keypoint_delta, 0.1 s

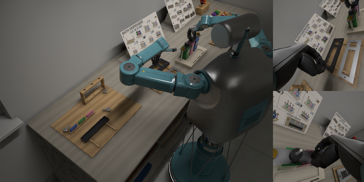R 426 974 1509, 1 100 0, -31 0 95, 36, tips 15 21 124, 24 72 126, 6 72 126. L 122 912 1155, 0 100 0, 31 0 -95, 25, tips 15 -28 124, 23 -68 125, 7 -68 125. Base. Camera 1139, 0 72 70, 100 -1 0

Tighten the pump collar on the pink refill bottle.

R502500501514500514482500486t500500500i500500500m501499500 L500500500495500515504500486t502481494i498511497m500509497
